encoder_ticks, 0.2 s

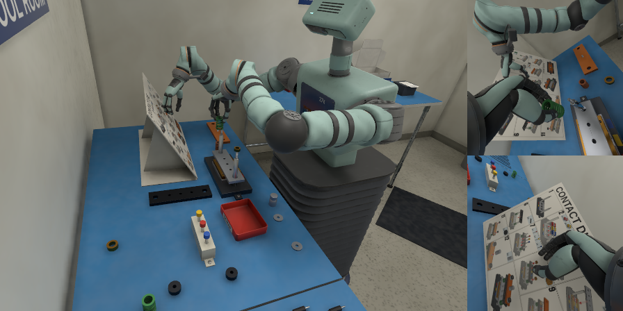R joints 49 46 -2 105 102 -119 39, 545 -260 188, 0 0 -100, 82 58 0, 21, tips 13 23 104, 18 56 105, 3 57 105. L joints 99 32 -64 108 97 -79 58, 412 -114 212, 0 1 -100, -43 90 1, 18, tips 13 -22 104, 17 -52 105, 3 -53 105. Torso joints 203. Base. Camera 697 722 619, -32 -78 -53, -94 34 7
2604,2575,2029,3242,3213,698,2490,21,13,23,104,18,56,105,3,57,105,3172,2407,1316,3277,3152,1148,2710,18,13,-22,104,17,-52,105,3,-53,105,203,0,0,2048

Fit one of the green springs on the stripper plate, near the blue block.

2603,2573,2029,3242,3211,698,2489,21,13,22,104,18,56,105,3,57,105,3178,2360,1312,3270,3124,1139,2750,3,15,-41,98,17,-40,101,4,-47,103,204,0,0,2048
